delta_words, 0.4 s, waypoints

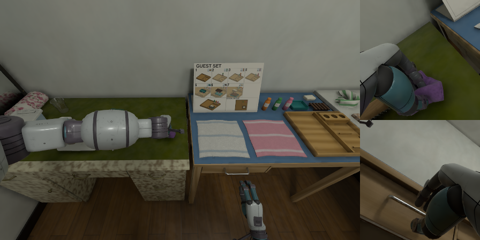R 311 739 255, -1 23 97, 1 -97 23, 26, tips 22 34 153, 30 81 155, 6 81 155. L -76 642 525, -1 99 12, 4 12 -99, 12, tips 22 -40 154, 30 -73 155, 6 -73 154. Base. Head 0 46. Camera 1398, 0 72 70, 100 0 0

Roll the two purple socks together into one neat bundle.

R right 0 close 1t500500499i500499500 L down 2 away 6 tipnear 6 close 12t500494500i500509500m500507501 B500500500
